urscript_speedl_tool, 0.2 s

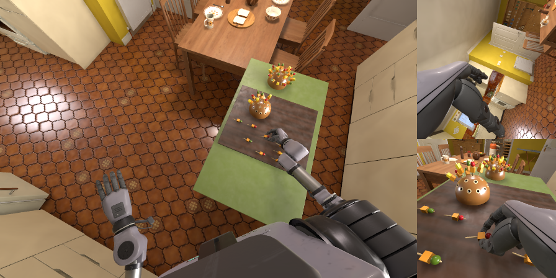R 359 801 281, -44 88 17, 46 7 89, 2, tips 14 34 124, 21 58 125, 5 44 69, -11 40 60, -27 38 55. L -355 580 -4, -63 61 49, -1 62 -78, 96, tips 15 12 123, 26 -105 124, 5 -106 125, -16 -106 122, -40 -102 103. Base. Camera 840, 0 95 31, 100 0 0

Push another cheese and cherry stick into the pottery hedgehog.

speedl(in_tool([0.055, 0.022, -0.010, -0.09, -0.38, -0.60]), a=5) # right
rq_move(255) # right
set_thumb([0.000, 0.000, 0.000]) # right
set_index([0.000, 0.000, 0.000]) # right
set_middle([0.000, 0.000, -0.011]) # right
set_ring([0.000, 0.003, -0.008]) # right
set_little([0.000, 0.002, -0.007]) # right
speedl(in_tool([0.000, 0.000, 0.000, 0.00, 0.00, 0.00]), a=5) # left
rq_move(0) # left
set_thumb([0.000, 0.000, 0.000]) # left
set_index([0.000, 0.000, 0.000]) # left
set_middle([0.000, 0.000, 0.000]) # left
set_ring([0.000, 0.000, 0.000]) # left
set_little([0.000, 0.000, 0.000]) # left
set_base([0.000, 0.000, 0.00])
